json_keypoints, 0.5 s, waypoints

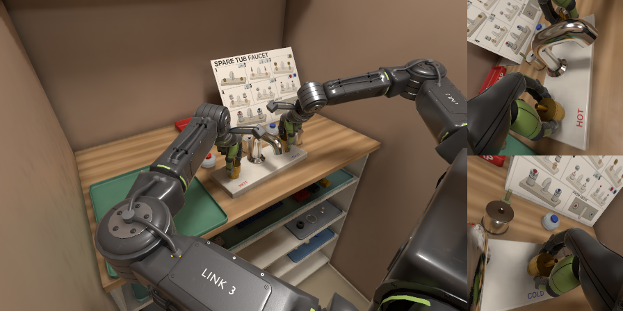R 514 -270 61, -1 0 -100, 81 -59 -1, 35, tips 15 21 124, 24 71 125, 6 71 125, -10 41 57, -22 41 52. L 539 -41 66, 0 1 -100, -51 86 1, 35, tips 15 -21 124, 23 -71 126, 6 -70 125, -10 -41 57, -21 -40 52. Base. Camera 111 354 505, 60 -56 -57, -69 -73 -1
{"right": {"points": [515.2, -270.1, 181.0, 492.0, -253.8, 61.1, 536.9, -286.1, 60.8], "thumb": [14.6, 20.9, 124.1], "index": [24.0, 71.0, 125.1], "middle": [5.6, 71.3, 125.3], "ring": [-9.6, 41.0, 56.8], "little": [-21.7, 41.5, 51.9]}, "left": {"points": [538.8, -42.5, 185.9, 524.4, -17.3, 66.3, 552.7, -64.8, 65.6], "thumb": [14.8, -20.6, 124.4], "index": [23.4, -71.4, 125.9], "middle": [6.1, -70.4, 125.5], "ring": [-9.7, -40.7, 57.5], "little": [-21.4, -40.4, 52.2]}, "base": [0.0, 0.0, 0.000]}

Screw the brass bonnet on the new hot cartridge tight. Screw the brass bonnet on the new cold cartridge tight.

{"right": {"points": [515.1, -269.3, 182.4, 512.4, -249.8, 62.3, 516.2, -290.2, 62.5], "thumb": [17.5, 42.4, 119.0], "index": [22.9, 59.9, 122.6], "middle": [6.2, 60.5, 121.8], "ring": [-10.6, 43.4, 55.5], "little": [-21.6, 42.1, 50.5]}, "left": {"points": [539.9, -42.0, 187.6, 545.3, -22.4, 67.6, 532.6, -60.8, 67.6], "thumb": [14.9, -43.6, 118.4], "index": [21.9, -57.1, 122.6], "middle": [6.0, -60.0, 122.2], "ring": [-10.7, -42.1, 56.2], "little": [-21.6, -41.9, 50.8]}, "base": [-0.1, 0.1, 0.000]}
